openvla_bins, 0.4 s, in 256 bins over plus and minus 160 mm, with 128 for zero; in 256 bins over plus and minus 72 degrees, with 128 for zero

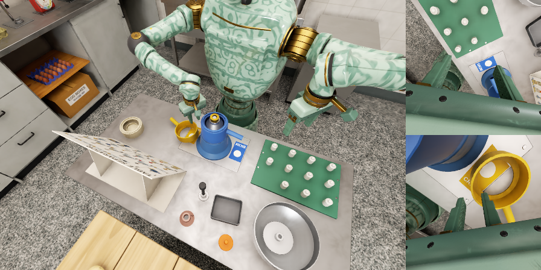R -40 -76 881, 5 56 83, -85 46 -26, 28. L 297 -26 583, 4 57 82, -91 36 -21, 73. Base. Camera 758, -4 -57 -82

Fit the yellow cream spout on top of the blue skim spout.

128 130 130 128 127 127 65 128 128 128 128 128 128 170 128 128 128
